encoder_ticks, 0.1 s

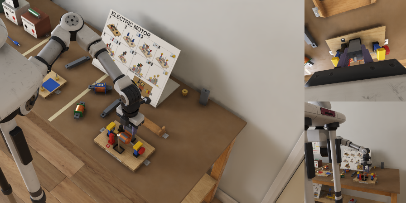R joints -18 101 105 123 89 72 -102, 548 -262 889, 0 0 -100, -1 -100 0, 36. Torso joints 684. Base. Camera -203 -895 2277, 52 37 -77, 63 -78 5
1839,3196,3238,3444,3056,2867,883,36,684,0,0,2048

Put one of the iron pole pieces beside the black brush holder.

1838,3196,3238,3444,3056,2866,884,51,684,0,0,2048
